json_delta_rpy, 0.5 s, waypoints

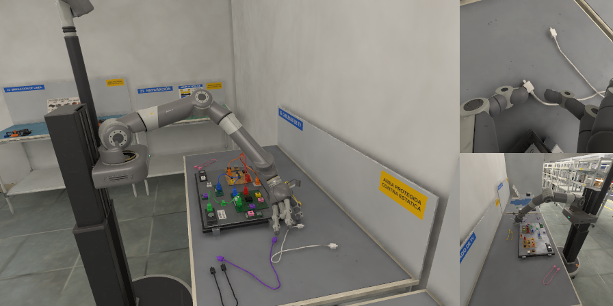R 742 -267 29, 30 -57 -76, -71 -67 23, 26, tips 0 -26 158, 30 125 157, 0 23 161, -30 124 157. Base. Camera 302 -1188 739, 18 92 -36, 98 -21 -6

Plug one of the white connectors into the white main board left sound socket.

{"arm": {"position": {"x": 0.5, "y": -0.5, "z": 7.5}, "rotation": {"roll": 29.2, "pitch": 17.0, "yaw": 6.4}, "thumb": {"thumb_x": 0.0, "thumb_y": 0.1, "thumb_z": 0.1}, "index": {"index_x": 0.0, "index_y": -0.1, "index_z": 0.1}, "middle": {"middle_x": 0.0, "middle_y": 0.1, "middle_z": -0.1}, "ring": {"ring_x": 0.0, "ring_y": -0.5, "ring_z": 0.7}}}
